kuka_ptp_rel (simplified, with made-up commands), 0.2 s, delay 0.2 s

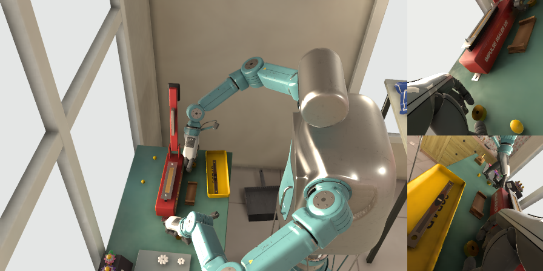R joints 71 50 -94 81 115 -44 -69, 479 -232 805, 0 0 -100, 17 99 0, 21, tips 17 22 106, 17 72 108, 6 44 74. L joints 69 38 -96 102 31 -47 56, 486 104 806, 0 0 -100, -87 50 0, 20, tips 17 -22 106, 17 -72 107, 6 -43 74. Torso joints 319. Base. Camera 309 914 2119, 8 -71 -70, -99 -11 0

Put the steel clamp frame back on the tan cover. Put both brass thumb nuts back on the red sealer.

R: PTP_REL {A1 -0.05, A2 0.04, A3 0.05, A4 -0.07, A5 0.06, A6 -0.05, A7 -0.13}
R: GRIP(21.2)
R: SET_thumb({thumb_x 0.0, thumb_y 1.3, thumb_z 0.0})
R: SET_index({index_x 0.0, index_y -1.5, index_z 0.0})
L: PTP_REL {A1 -0.05, A2 0.06, A3 0.02, A4 0.11, A5 -0.08, A6 -0.04, A7 0.04}
L: SET_thumb({thumb_x 0.5, thumb_y -1.0, thumb_z 0.4})
L: SET_index({index_x 0.1, index_y 1.1, index_z 0.0})
